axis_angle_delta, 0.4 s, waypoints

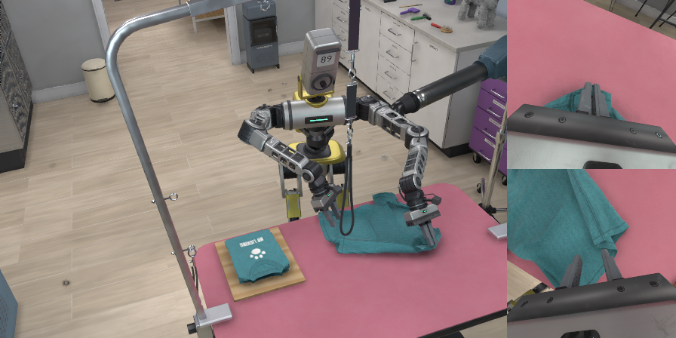R 575 -11 970, 26 37 -89, 82 -57 0, 36. L 718 294 959, 62 25 -75, 37 -93 0, 4. Base. Camera 1963 -279 2189, -82 -1 -57, 5 100 -8

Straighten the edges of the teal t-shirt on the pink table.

right position: 4.1 1.2 0.0; rotation: 0.15 -0.08 -0.99 8.2
left position: -0.1 0.0 0.1; rotation: -0.26 0.95 -0.16 0.5; gripper: 0.0
base: 0.0 0.0 0.0
